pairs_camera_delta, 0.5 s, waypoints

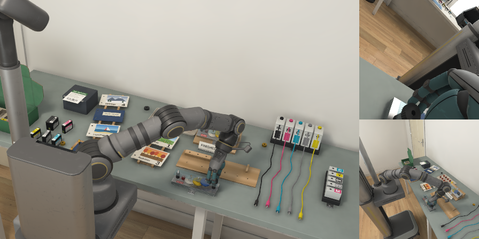R 128 222 1665, -7 82 56, -61 41 -68, 17, tips 12 23 104, 21 53 106, 5 52 105. Base. Camera 1166, 7 -82 -56

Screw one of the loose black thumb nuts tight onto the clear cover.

position x=+4 y=+1 z=+0 rotation rx=+2.5 ry=-28.6 rz=-20.1 grip=+11 thumb thumb_x=+1 thumb_y=-7 thumb_z=+0 index index_x=+0 index_y=+9 index_z=+0 middle middle_x=+0 middle_y=+8 middle_z=+0 | base forward=+0 left=+0 turn_left=+0.0
